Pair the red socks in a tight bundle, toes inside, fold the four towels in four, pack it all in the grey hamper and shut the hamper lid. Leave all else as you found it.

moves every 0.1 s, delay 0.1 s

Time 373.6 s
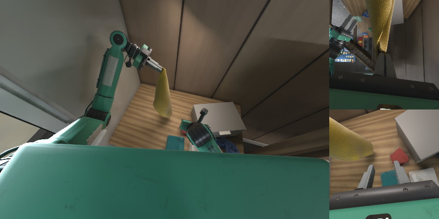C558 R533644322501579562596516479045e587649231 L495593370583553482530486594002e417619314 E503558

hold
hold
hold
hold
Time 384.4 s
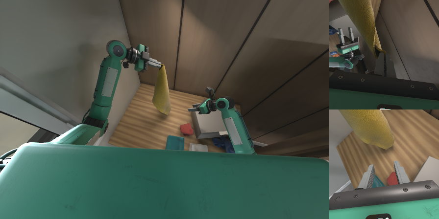C558 R543652352441573534568522570045e603643249 L493593381579554530503447585002e413625306 E503558

R501506480494511491500 L504499517512487504500
R500506480495511491500 L505499517511487505500
R498506481497511493500 L507499518510487507500
R498507481500511495500 L509499517509487508500
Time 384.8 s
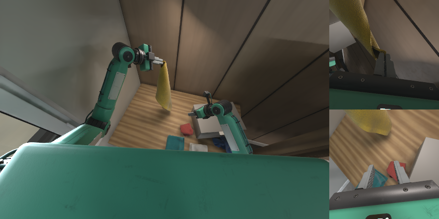C558 R544655344458583536582518555045e602644245 L495594389567553552493434575002e415626306 E503558

R498509481502510496500 L510499516509486508500
R497509481503510496500e486506473 L512499515509486509500
R497509482503510495500 L513499515508487509500
R496510481503511496500 L514499515508487509500
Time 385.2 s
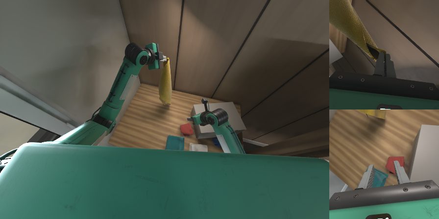C558 R543659336469584544590511542045e598646235 L500594396548553570489424565002e422625309 E503558

R496512481505511497500 L516500516507487510500
R494513480506510499500 L518499517505486511500
R494514478508510501500 L520499518504486511500
R493516478508510502500 L522499518503487512500e533481517
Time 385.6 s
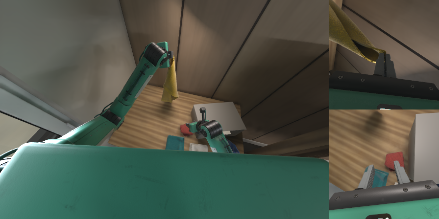C558 R541664329479581554596506529045e591647220 L507594404526552581490418556002e433622313 E503558

R492516479509510501500 L521499517503487512500e532479517
R492513482509510501500 L518499514503487512500e531479514
R494509487508509501500 L511500509503489510500
R496505492506507501500 L505502504502491508500
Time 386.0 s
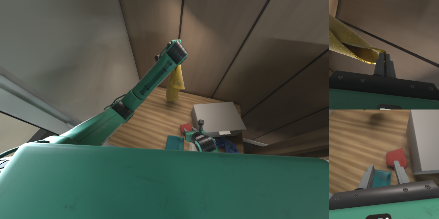C558 R538671321485574566599506515045e582644201 L515594411502551586494414551002e446615320 E503558

R497502496503504501500 L500509500500495504500
L498518497499498501500
L496525494
L495529493499501499500e491515490
